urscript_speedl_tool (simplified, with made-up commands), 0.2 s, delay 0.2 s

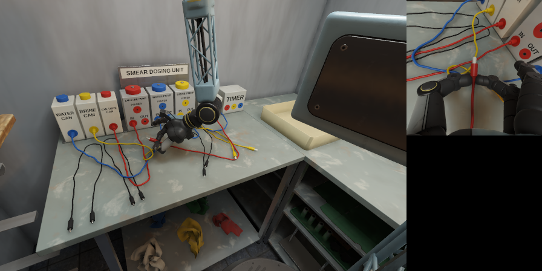R -161 476 629, -73 67 16, 4 -19 98, 2, tips 0 -15 158, 30 95 176, 0 11 160, -30 96 176. Camera 1332, 4 56 83, 100 -7 0

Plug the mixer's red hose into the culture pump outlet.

speedl(in_tool([0.011, 0.019, 0.011, -0.20, -0.09, 0.16]), a=5)
rq_move(255)
set_thumb([0.000, 0.000, 0.005])
set_index([0.000, 0.005, 0.000])
set_middle([0.000, 0.005, 0.005])
set_ring([0.000, 0.000, 0.000])
